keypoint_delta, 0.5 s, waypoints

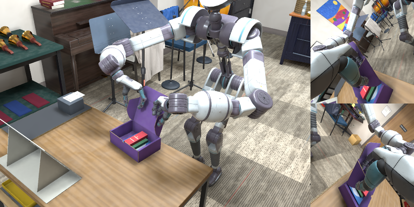R -91 856 1391, 7 98 -20, 96 -12 -26, 52, tips 21 16 154, 30 88 155, 6 88 154. L 36 854 1269, -34 92 20, 19 27 -94, 47, tips 21 -21 154, 30 -88 154, 6 -88 154. Base. Camera 1841, 1 52 85, 100 -2 0

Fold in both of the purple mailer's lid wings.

R492493512522500495487493476t500513499i500500500m500500500 L516495499490497502468491480t499493500i500500500m500500500 B500500500
